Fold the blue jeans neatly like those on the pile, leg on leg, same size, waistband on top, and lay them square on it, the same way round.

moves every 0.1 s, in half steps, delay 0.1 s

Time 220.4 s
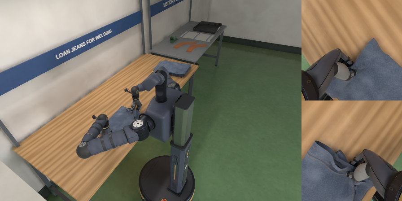C539 R444786570465577446541564565010t516528625i522553626m503553626r487549622l473549610e518732622 L404786507535577554541436564005t516469625i521448626m501450625r487452622l472451609e394718419

Rt503541482i497476489m502485493 Lt504460481i498522489
Li497522490m502513494
Rt503542481m501484492
Rt503543481i497475488
Lt503458481i497523489m504512494
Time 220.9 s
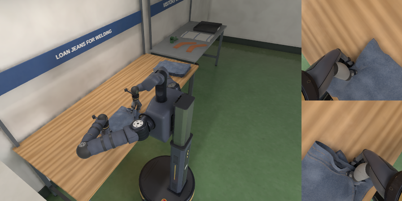C539 R444786570465577446541564565009t516528625i521552626m501551627r487549622l473549610e518732622 L404786507535577554541436564004t517470625i521450626m502451626r487452622l472451609e394718419

hold
Rm504485493
hold
R500500500 L500502502
R500496498 L500496502
R498490498 L500492502
R498486498 L500488502t504457480
R498484498 L500484502
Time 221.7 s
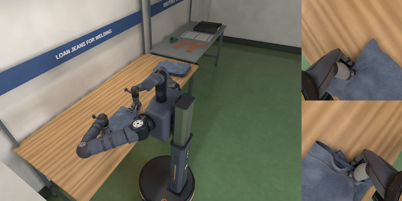C539 R444784570465577446541564565008t517528625i521552626m502551627r487549622l473549610e517731622 L404785507535577554541436564004t516469625i521450626m502451626r487452622l472451609e394718419

R500482498 L500480502
R500480498 L502478502
R500480498 L502478502
R500478498 L502480502
R498478498 L500480500
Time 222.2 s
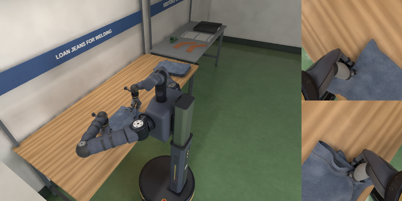C539 R444780570465577446541564565008t517528625i521552626m502551627r487549622l473549610e516729622 L404779507535577554541436565004t517469625i521450626m502451626r487452622l472451609e393716419

R498478498 L500478500
R500478498 L502478502
R500480498 L502480502
R500482498 L500482500
R500482498 L500482500
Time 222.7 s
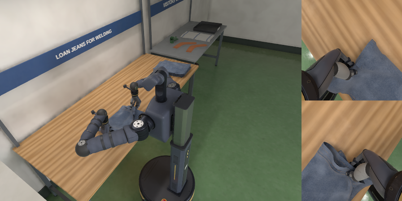C539 R444774569465577446541564565008t517528625i521552626m502551627r487549622l473549610e515727622 L405774508535577554541436565004t517469625i521450626m502451626r487452622l472451609e393714419

R500482498 L500484500
R500486500 L500486500
hold
L502496500
R502498500
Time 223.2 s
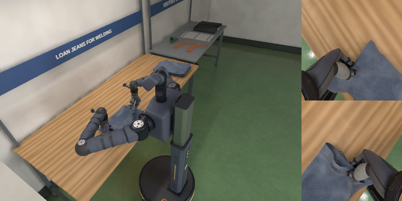C539 R443771569465577446541564565008t517528625i521552626m501551627r487549622l473549610e514726622 L405771508535577554541436564004t517469625i521450626m502451626r487452622l472451609e393713419

hold
hold
hold
R502494500 L500492498
R502488500 L500486498
R500482502 L500484498
